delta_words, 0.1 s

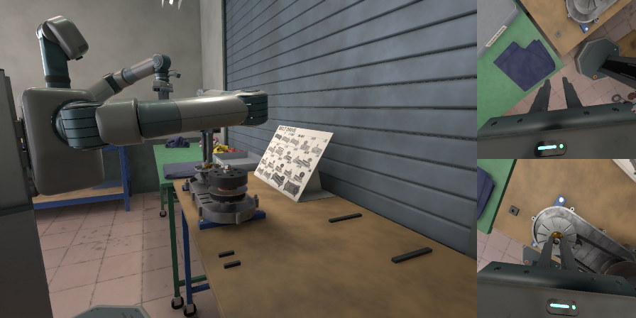R -135 225 1033, 0 100 0, 70 0 -71, 18. L -372 47 1249, 0 100 0, -17 0 -99, 31. Base. Camera 1188, 0 21 98, 100 1 0

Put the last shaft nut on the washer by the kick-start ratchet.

R down 4 close 18 L right 0 B500500500
